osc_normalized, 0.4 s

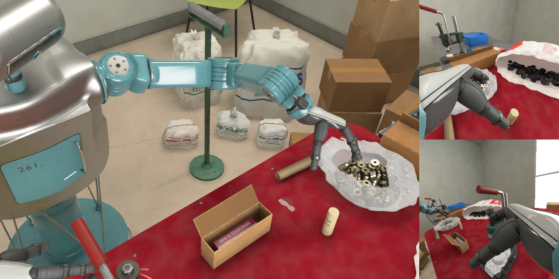R 588 -79 251, -17 82 -55, 92 33 21, 96, tips 15 -12 123, 21 106 124, 4 106 125. L 661 525 173, 60 -24 -76, -31 -95 5, 96, tips 15 12 123, 21 -106 124, 4 -106 125. Camera 1001 -112 827, -58 46 -67, 61 79 1

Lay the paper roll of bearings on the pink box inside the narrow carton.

[0.000, 0.000, 0.000, 0.000, 0.000, 0.000, -1.00, 0.000, 0.000, 0.000, 0.000, 0.000, 0.000, 0.000, 0.000, 0.000, 0.128, -0.146, -0.109, 0.082, 0.031, -0.114, -1.00, 0.000, 0.000, 0.000, 0.000, 0.000, 0.000, 0.000, 0.000, 0.000]
